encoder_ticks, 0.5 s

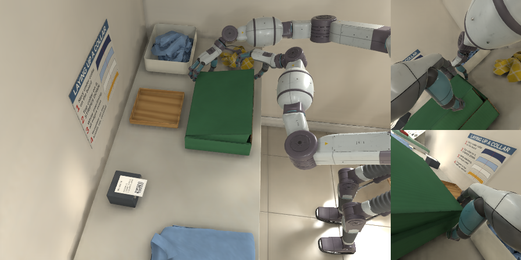R joints 78 46 -58 57 -65 42 119, 920 -390 68, 25 23 -94, 70 62 34, 80, tips 21 7 153, 30 108 154, 6 108 154. L joints 86 -2 -84 94 3 -80 72, 689 -355 176, 43 -8 -90, -84 33 -43, 82, tips 20 -8 153, 30 -110 154, 6 -110 154. Torso joints 486. Base. Camera 787 871 1290, 8 -60 -80, -99 -13 0
2933,2575,1391,2695,1310,2526,3405,80,21,7,153,30,108,154,6,108,154,3027,2029,1089,3112,2086,1134,2865,82,20,-8,153,30,-110,154,6,-110,154,486,0,0,2048

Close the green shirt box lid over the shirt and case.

2929,2577,1397,2697,1317,2532,3390,65,21,8,153,32,99,155,6,109,154,3033,2030,1095,3114,2086,1135,2858,66,19,-19,153,30,-110,154,6,-110,154,486,0,0,2048
